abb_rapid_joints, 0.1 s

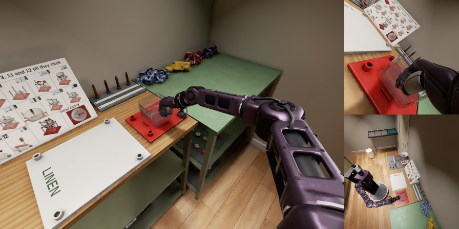R joints 83 37 -98 69 111 -28 -32, 653 -113 71, 21 15 -97, 65 72 25, 0, tips 14 35 103, 17 45 105, 3 41 105, -10 38 102, -22 39 91. Torso joints 662. Base. Head -14 41. Camera 134 -23 531, 73 -18 -66, -24 -97 0
MoveAbsJ [83.4,37.4,-97.7,68.8,111.3,-28.1,-31.6], vmax, fine, tool0;
g_MoveTo 0.0;
Set_thumb [13.9,35.0,103.0];
Set_index [17.3,45.0,105.1];
Set_middle [3.1,41.3,104.7];
Set_ring [-10.1,38.5,102.0];
Set_little [-22.5,38.5,91.5];
Set_torso [661.9];
Set_base [0.0,0.0,0.0];
Set_head [-14.0,41.0];

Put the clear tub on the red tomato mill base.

MoveAbsJ [81.7,37.1,-96.9,68.1,111.4,-27.4,-32.9], vmax, fine, tool0;
Set_thumb [12.4,53.5,93.5];
Set_index [16.3,30.0,97.6];
Set_middle [3.6,35.3,101.2];
Set_ring [-10.1,36.5,101.5];
Set_little [-22.5,38.4,91.4];
Set_base [0.0,0.2,0.0];
